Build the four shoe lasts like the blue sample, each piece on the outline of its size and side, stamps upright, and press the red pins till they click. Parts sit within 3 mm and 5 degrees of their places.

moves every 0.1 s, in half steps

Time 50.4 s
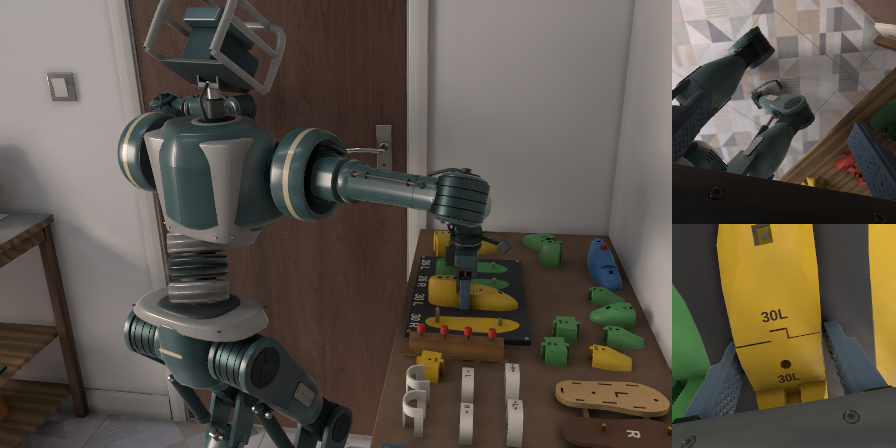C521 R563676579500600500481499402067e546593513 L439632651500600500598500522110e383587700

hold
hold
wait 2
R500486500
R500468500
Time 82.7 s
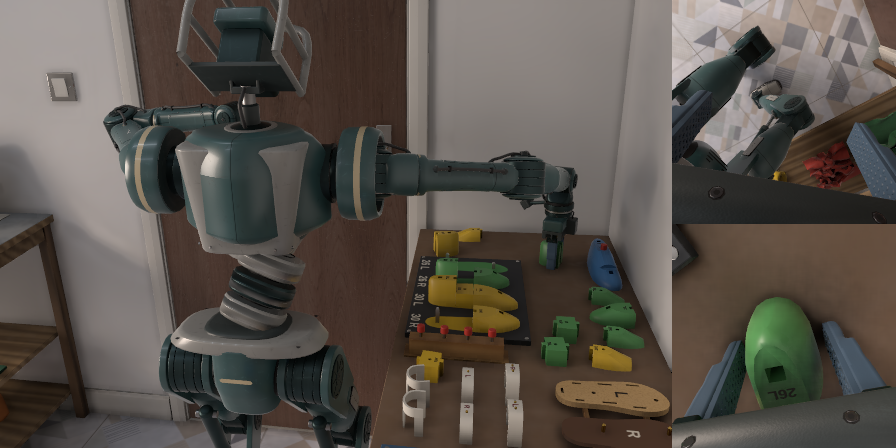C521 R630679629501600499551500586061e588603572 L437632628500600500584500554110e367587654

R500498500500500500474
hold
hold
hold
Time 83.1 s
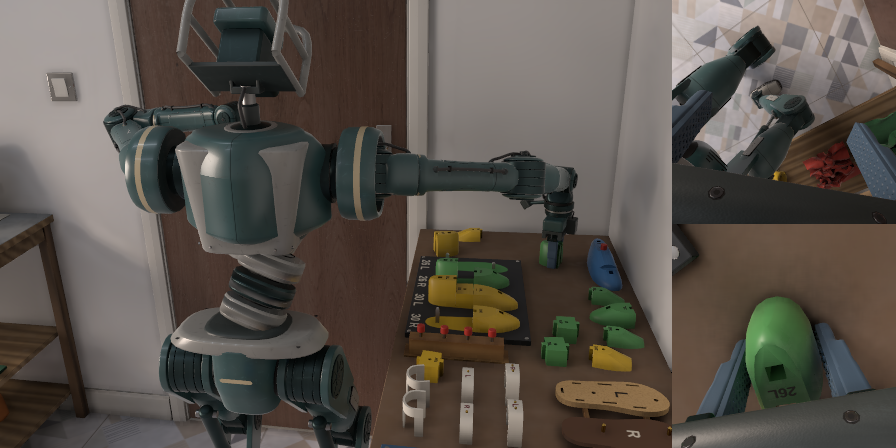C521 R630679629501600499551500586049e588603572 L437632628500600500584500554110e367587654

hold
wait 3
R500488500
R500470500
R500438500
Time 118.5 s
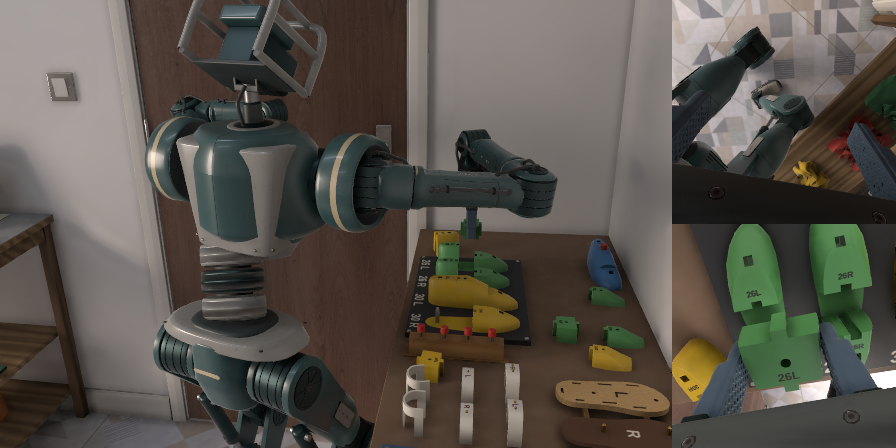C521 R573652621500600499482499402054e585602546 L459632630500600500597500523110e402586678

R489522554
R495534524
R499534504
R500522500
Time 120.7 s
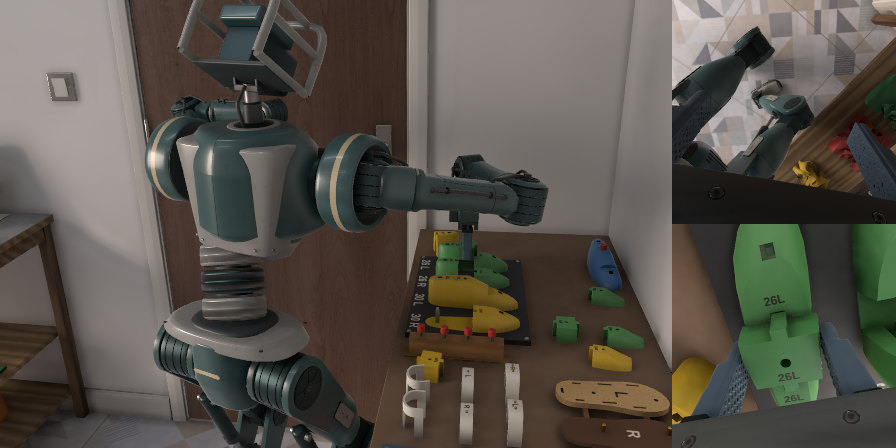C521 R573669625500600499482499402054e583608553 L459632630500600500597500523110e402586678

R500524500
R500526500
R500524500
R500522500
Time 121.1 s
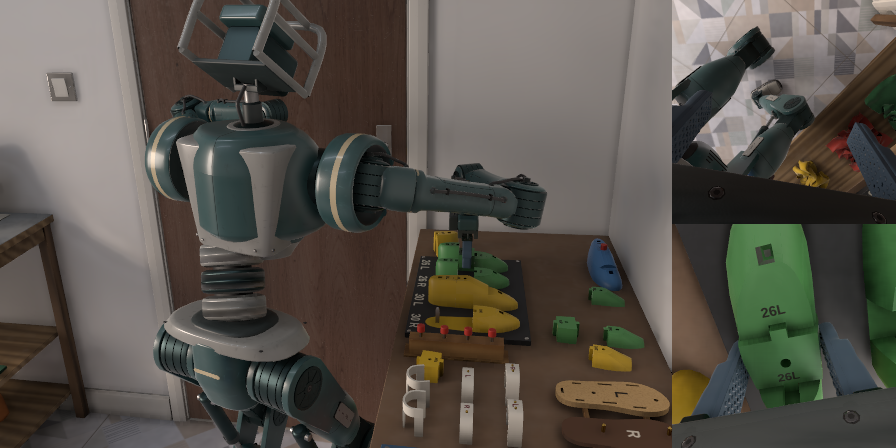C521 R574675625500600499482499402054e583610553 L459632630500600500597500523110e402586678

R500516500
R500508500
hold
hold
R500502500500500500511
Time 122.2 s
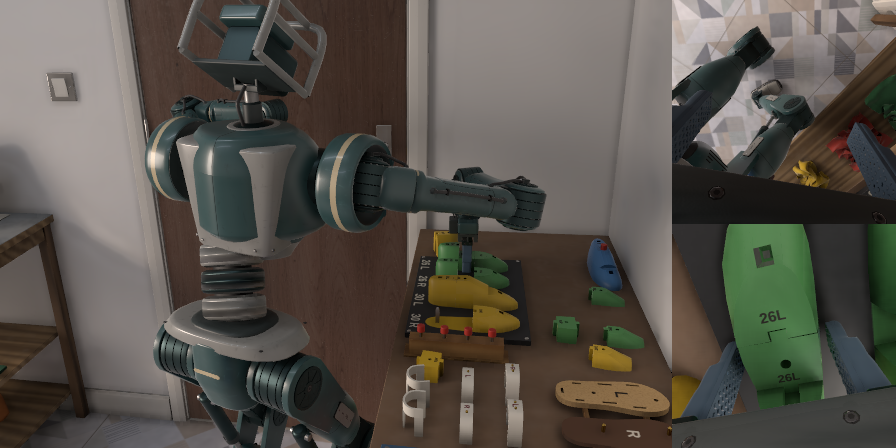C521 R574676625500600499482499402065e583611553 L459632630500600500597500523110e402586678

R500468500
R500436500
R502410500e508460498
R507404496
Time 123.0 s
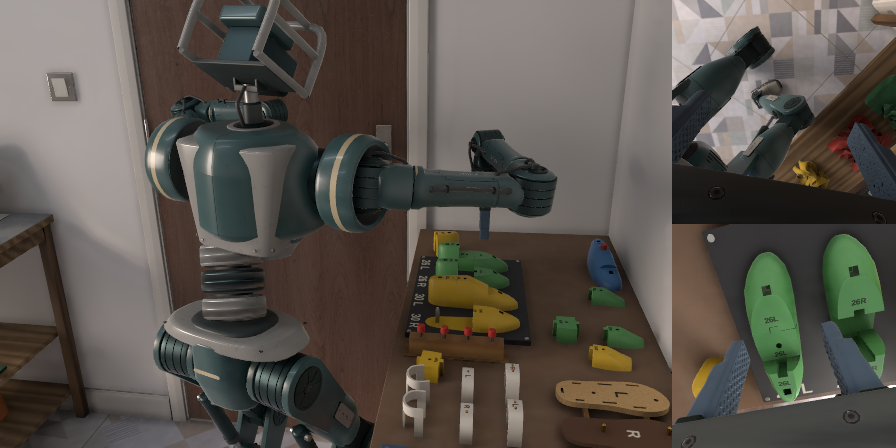C521 R584653618500600500480500402059e585601546 L459632630500600500597500523110e402586678

R604500433500504500500
R611502427500504500500
R611502427500504500500
R610500429500506500500
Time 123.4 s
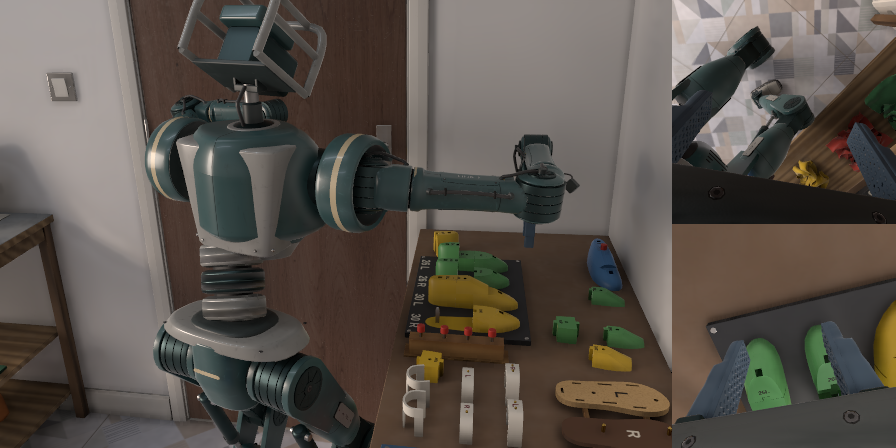C521 R607653603500600500477500403059e585600533 L459632630500600500597500523110e402586678

R610500429
R609506427500504498500
R607512428500504498500
R600526433500504500500
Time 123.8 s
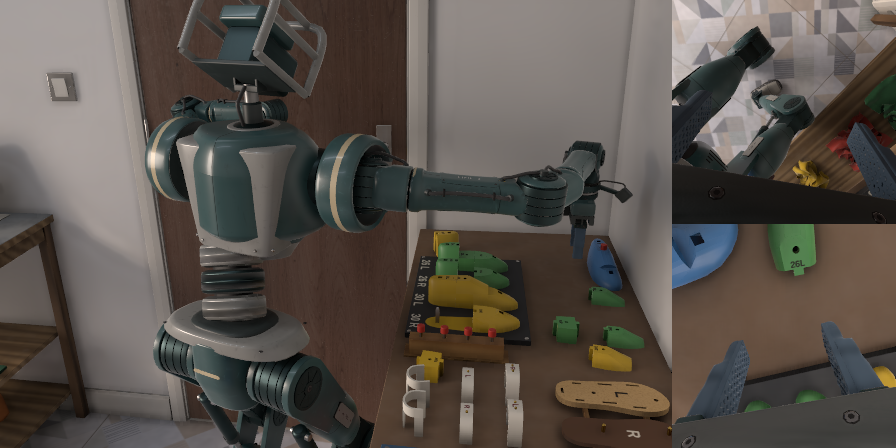C521 R629654587500600500474500403059e584599529 L459632630500600500597500523110e402586678

R590538442500504500500
R561538460
R533524481500502498500
R511512496
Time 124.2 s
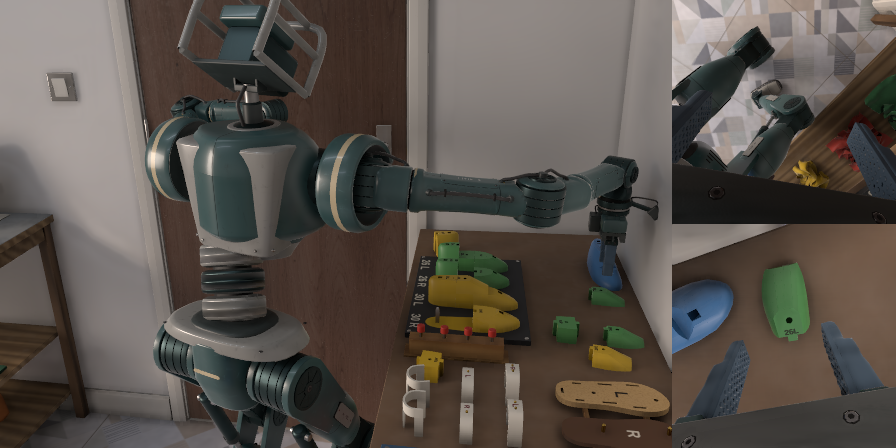C521 R641660580499600500472500404059e584601532 L459632630500600500597500523110e402586678

R504504499
hold
hold
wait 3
R500500502
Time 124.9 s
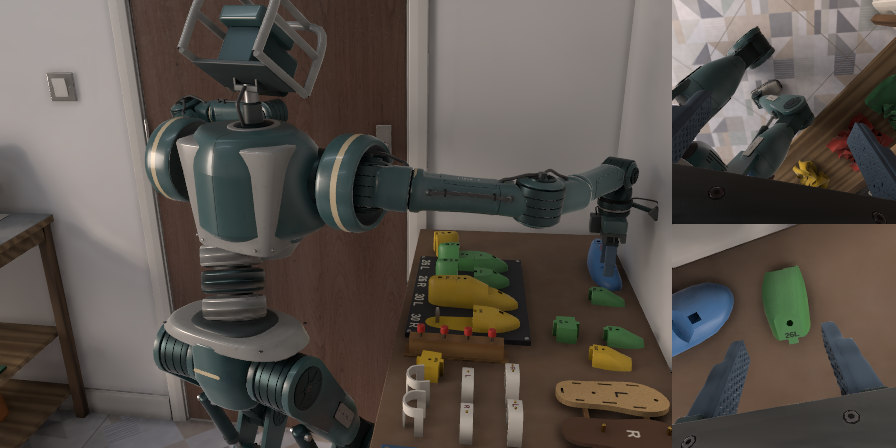C521 R641661580500600500472500404059e584601532 L459632630500600500597500523110e402586678

hold
hold
hold
R498510498
R495522495
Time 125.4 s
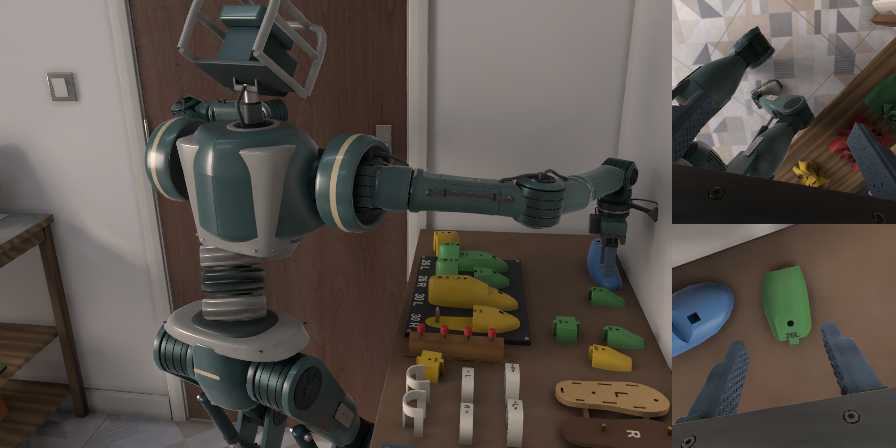C521 R641662580500600500472500404059e584602532 L459632630500600500597500523110e402586678

R495528495
R497528497
R500538498
R500548500
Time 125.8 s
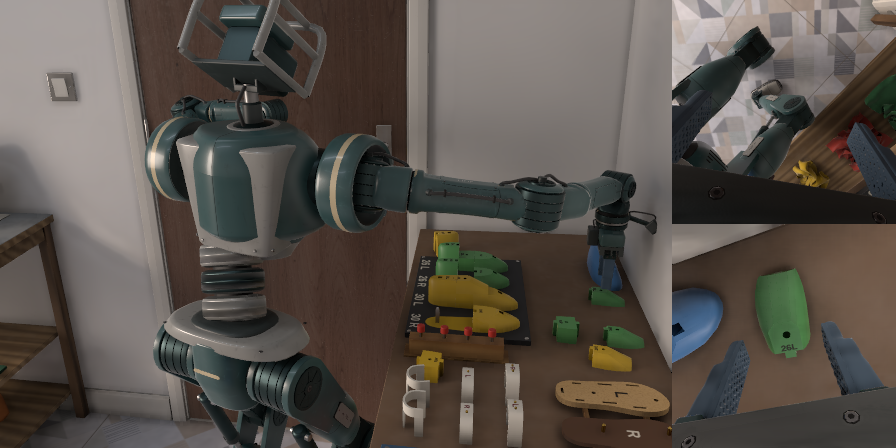C521 R640669579500600500472500404059e584603532 L459632630500600500597500523110e402586678

R500552500e500508510
R500546502
R500536500
R498524500
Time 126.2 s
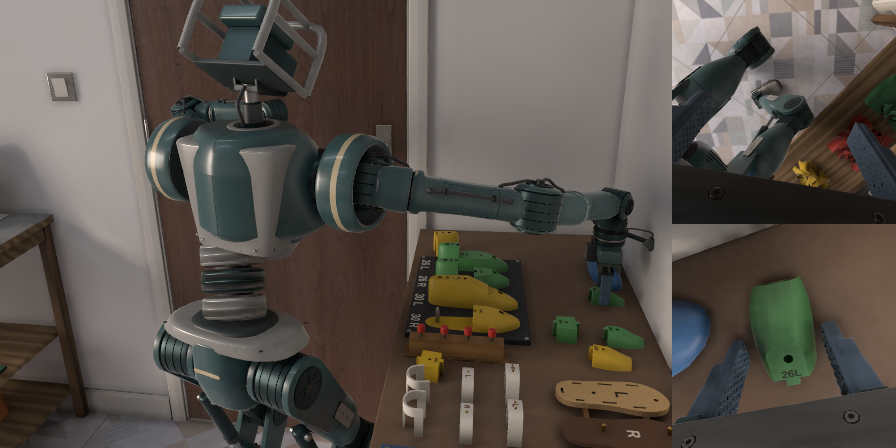C521 R640678579500600500472500404059e584606534 L459632630500600500597500523110e402586678

R500512500
R500504500
hold
R500500500500500500475
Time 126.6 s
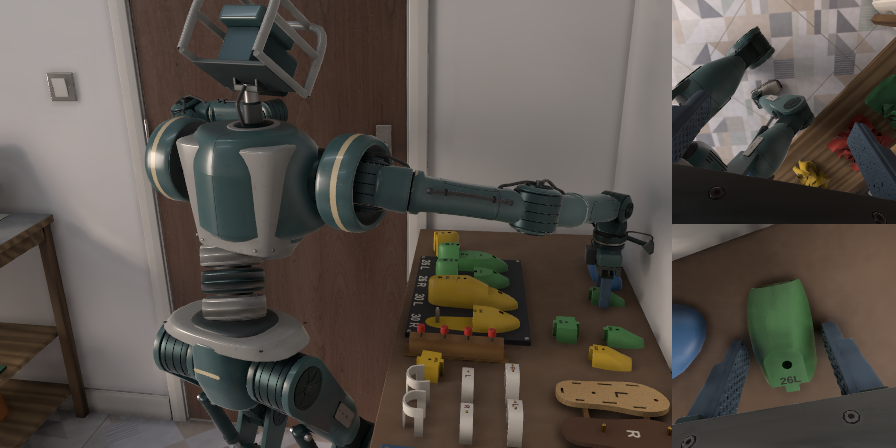C521 R640679579500600500472500404059e584606534 L459632630500600500597500523110e402586678

hold
hold
hold
hold
hold
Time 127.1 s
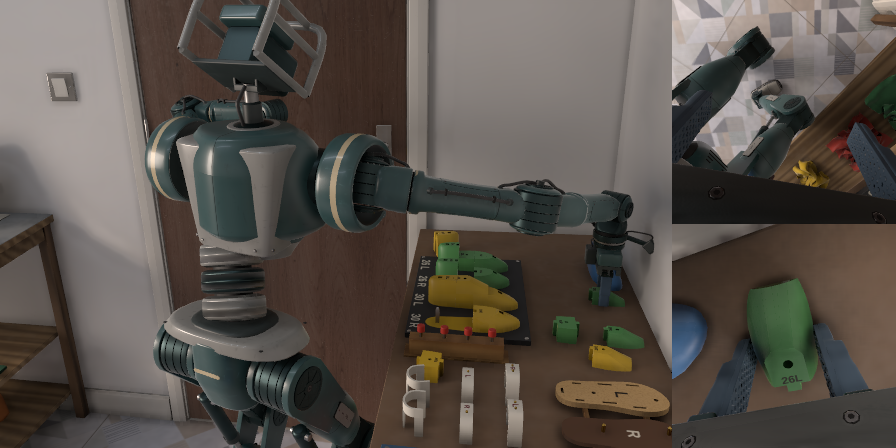C521 R640679579500600500472499404047e584606534 L459632630500600500597500523110e402586678

R500486500500500500490
R500468500
R500432500
R500406500
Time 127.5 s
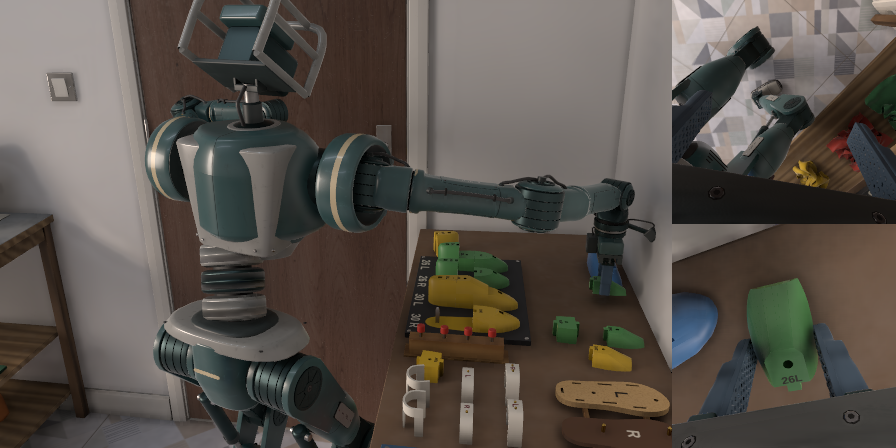C521 R640669579500600500472500404047e584604532 L459632630500600500597500523110e402586678

R495394503
R482404512
R453436530500498500500
R425466551500496500500
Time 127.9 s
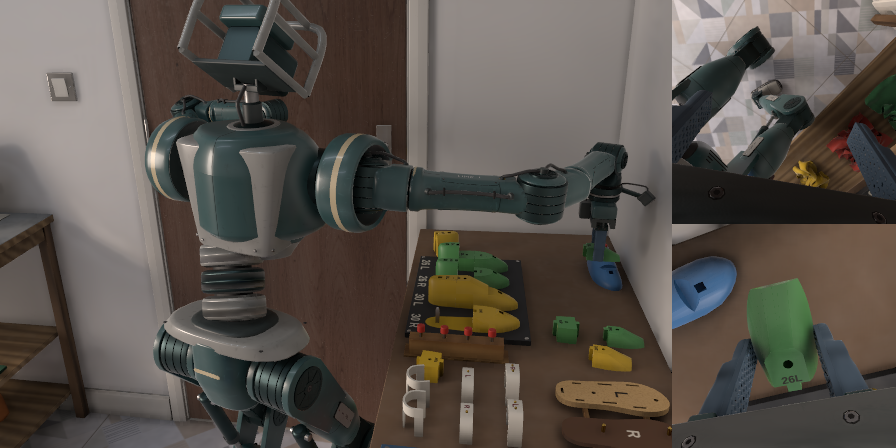C521 R633653584500600500473500404047e584598529 L459632630500600500597500523110e402586678

R406490565500494500500
R395498574
R390502577500496502500
R387500575500494502500
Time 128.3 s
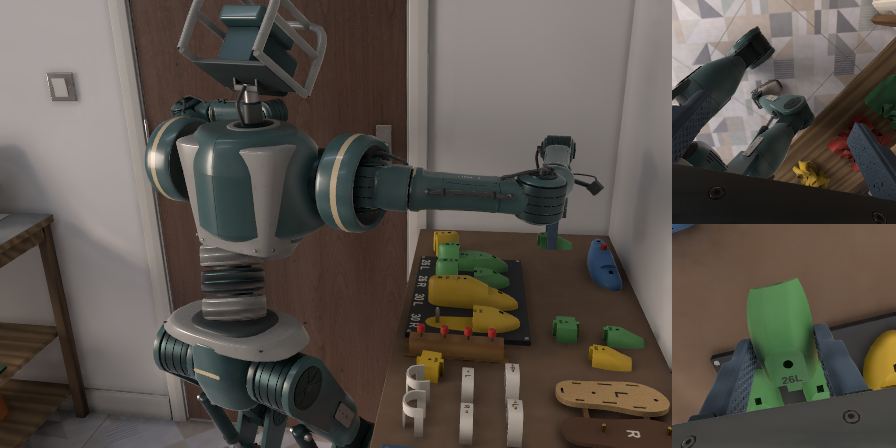C521 R612652599501600500476500403047e584599530 L459632630500600500597500523110e402586678

R387500575500494502500
R390500577500494500500
R390500579500494500500e503506563
R391500575e501504569
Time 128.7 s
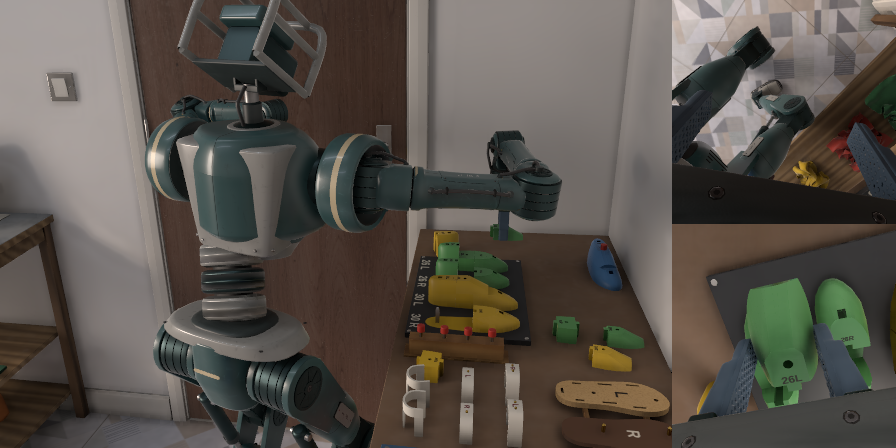C521 R589652616501600500480500402047e585601540 L459632630500600500597500523110e402586678

R404502566500496502500e498502566
R423508551500496502500e495510554
R452522533e495512536
R477536515
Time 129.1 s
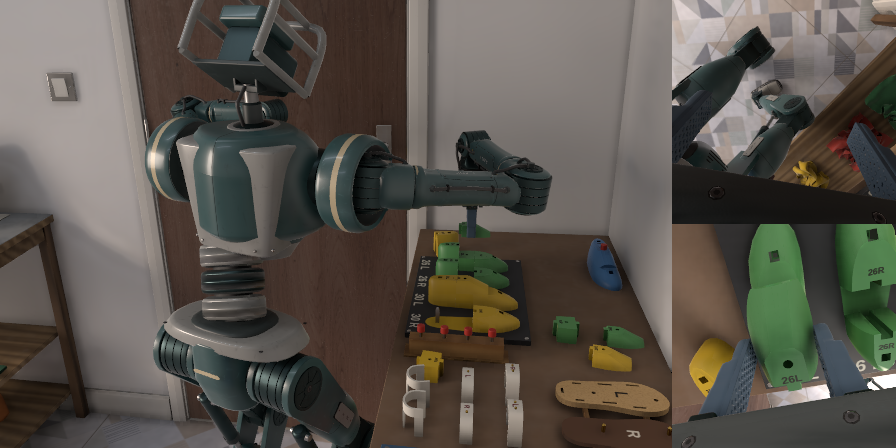C521 R575655625500600500482500402047e584602551 L459632630500600500597500523110e402586678

R495532505
R500522500
R500510500
R500504500
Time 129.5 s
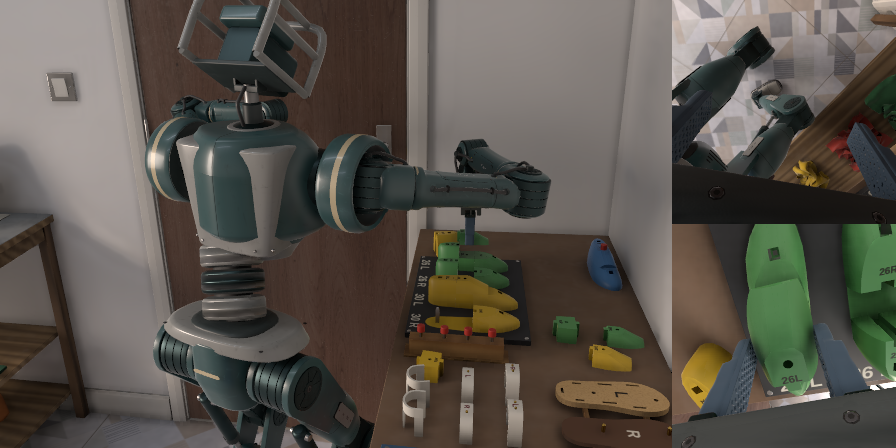C521 R575659625500600500482500402047e584604552 L459632630500600500597500523110e402586678

hold
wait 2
R502502498500502500500
R503504497500504500500
R503508497500504500500
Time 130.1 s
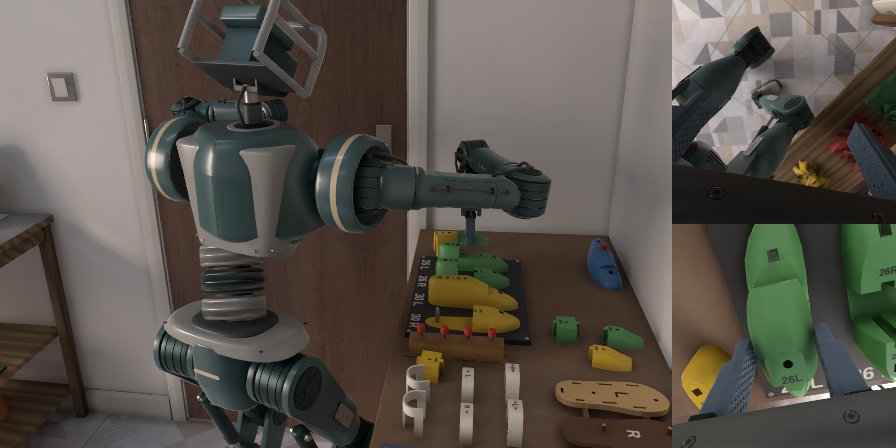C521 R575660625500600500481500402047e584604552 L459632630500600500597500523110e402586678

R504508499
R502512500
R500516500
R498522500
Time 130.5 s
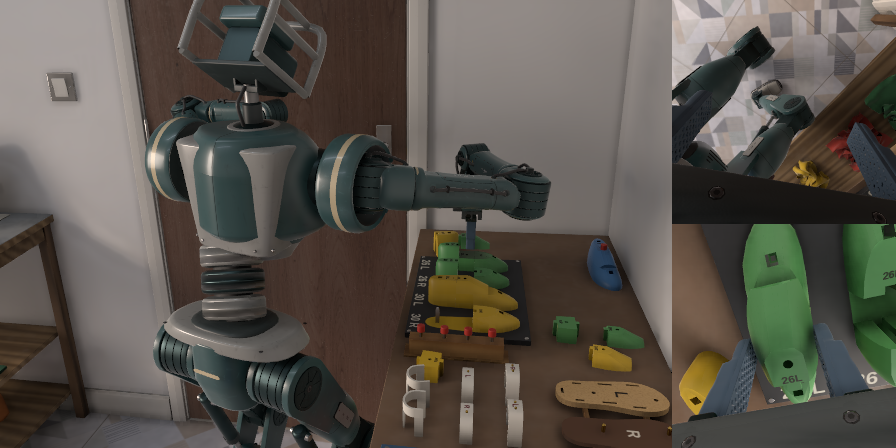C521 R575662625500600500480500402047e584605551 L459632630500600500597500523110e402586678

R498522500
R498522500
R498518500
R498516500
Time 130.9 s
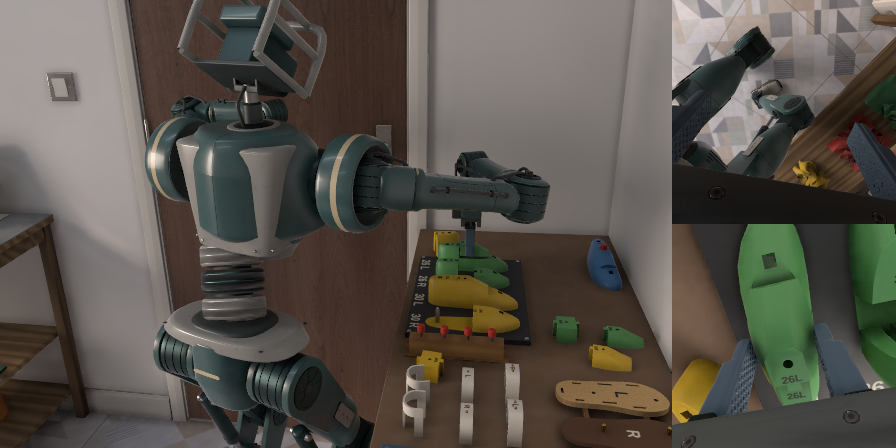C521 R575667625500600500480500402047e584607552 L459632630500600500597500523110e402586678

R498512500
hold
R500504500
hold
hold
R500500500
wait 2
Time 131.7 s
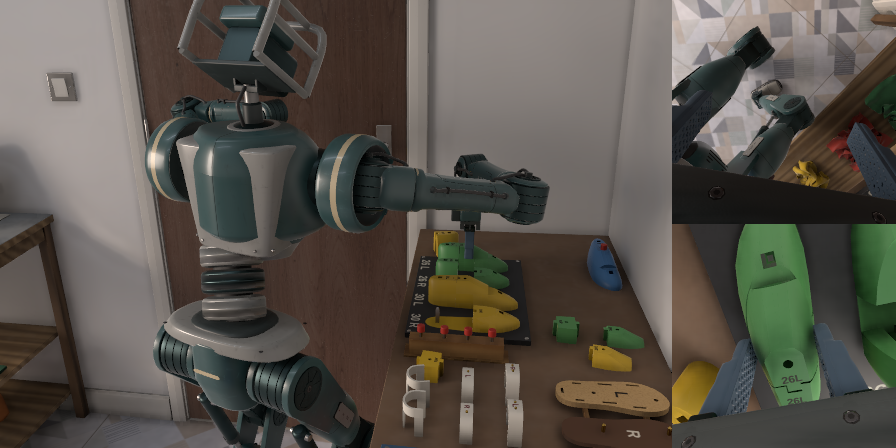C521 R575668625500600500480500402047e584607552 L459632630500600500597500523110e402586678

hold
R500500500500500500510
hold
hold
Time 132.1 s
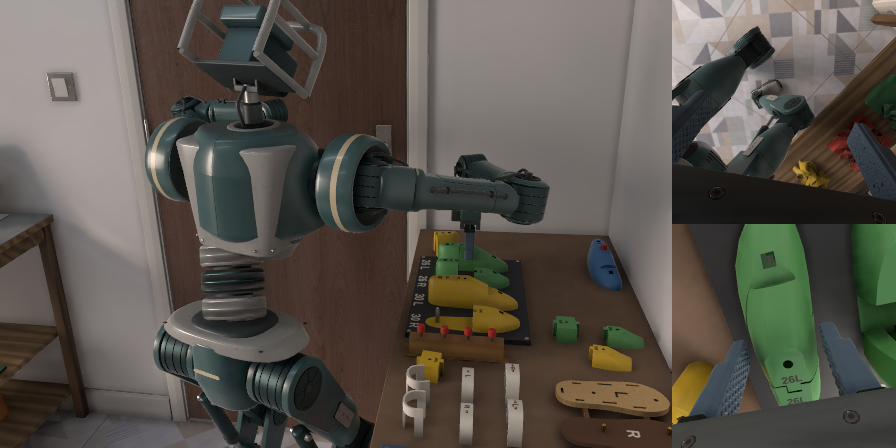C521 R575668625500600500480500402057e584607552 L459632630500600500597500523110e402586678

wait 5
R502500500
hold
hold
hold
R500488500
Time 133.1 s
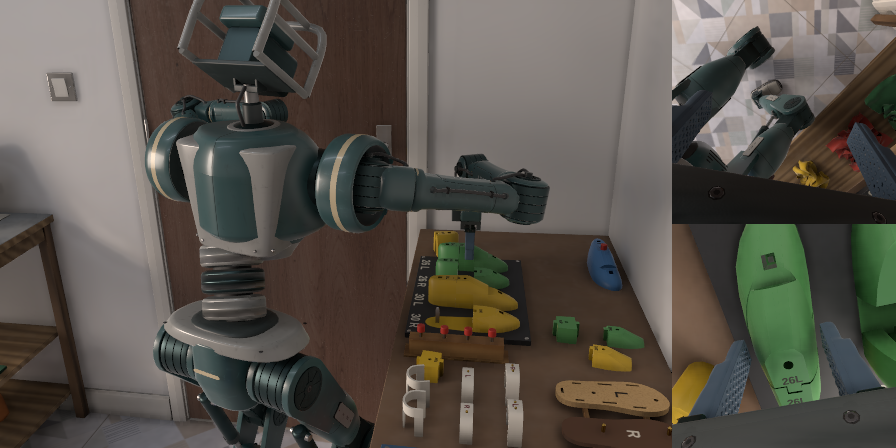C521 R575668625500600500480500402057e584607552 L459632630500600500597500523110e402586678

R500472500
R500444498
R501426494500500500510
R511436473
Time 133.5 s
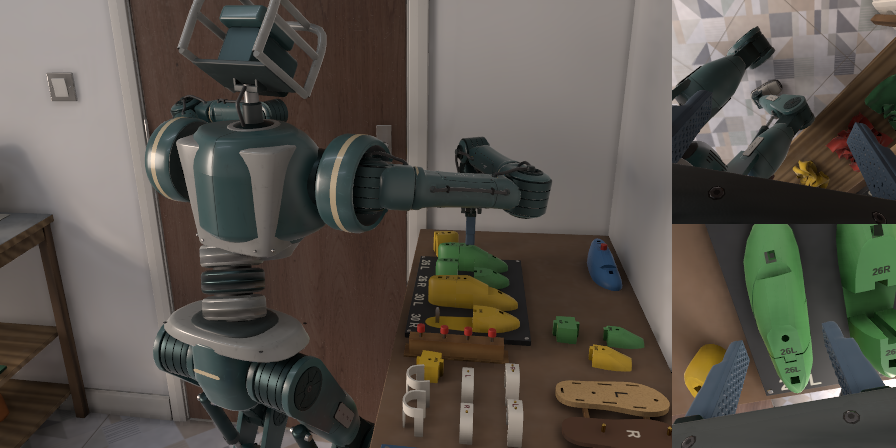C521 R575656624500600500480500402065e584604551 L459632630500600500597500523110e402586678

R524462448500502500500
R537484416
R547496394
R550500383
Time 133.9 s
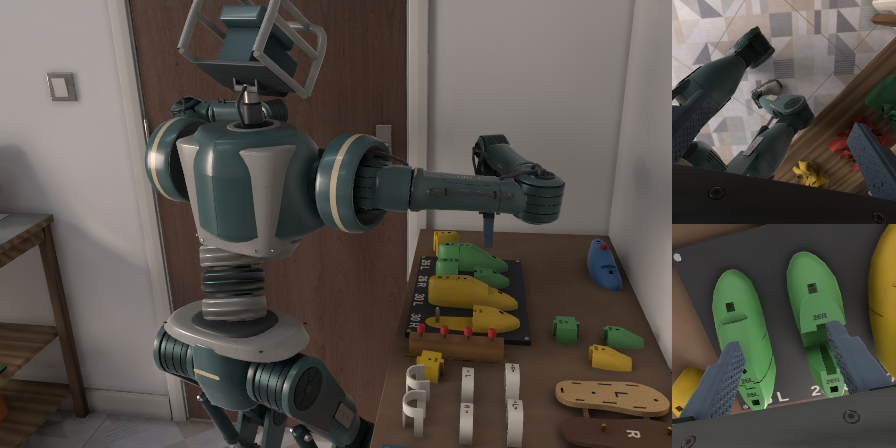C521 R583653606500600500479500402067e585600534 L459632630500600500597500523110e402586678

R552500382500502500500
R552502380
R552502380
R552500380498502500500
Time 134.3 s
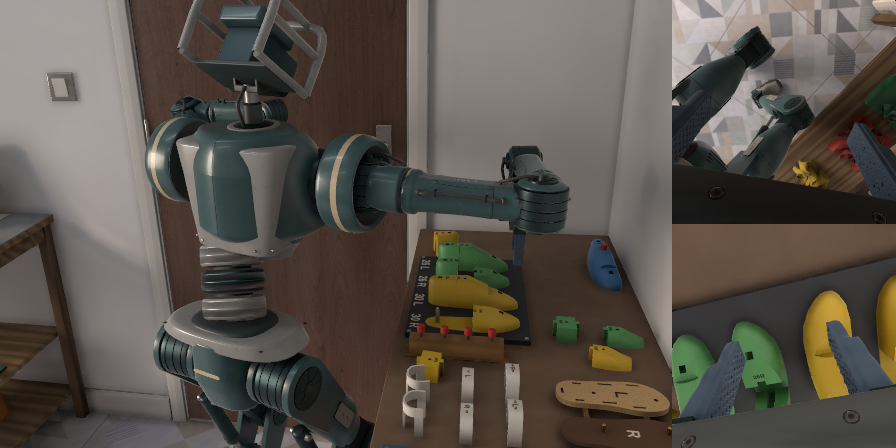C521 R594653580500600500478500402067e579595510 L459632630500600500597500523110e402586678

R550500383
R552506382500502500500
R552514382e450478429
R548528389
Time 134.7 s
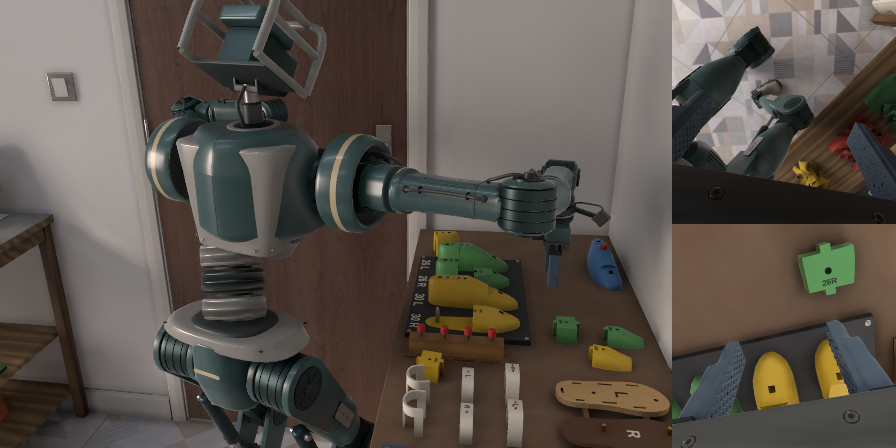C521 R604655556500600501477501403067e568590493 L459632630500600500597500523110e402586678

R541538407500502498500
R528536433
R515522464
R505510487
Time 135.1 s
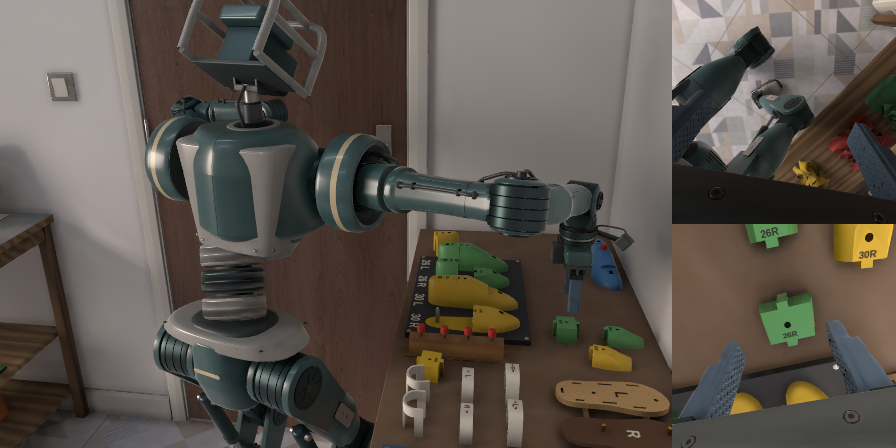C521 R609661544500600500476501403067e563587488 L459632630500600500597500523110e402586678

hold
hold
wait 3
R494510501498500502500
R488520503
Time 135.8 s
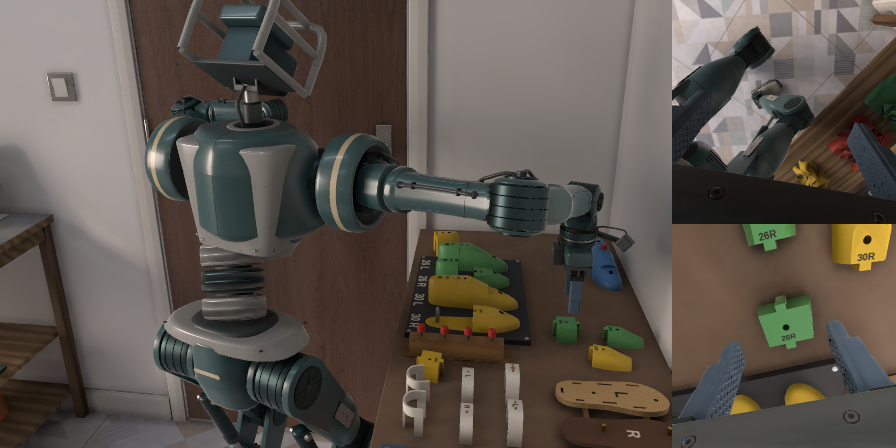C521 R608662544500600500476500403067e564587488 L459632630500600500597500523110e402586678

R490524502
R494526499
R498538498
R500548500
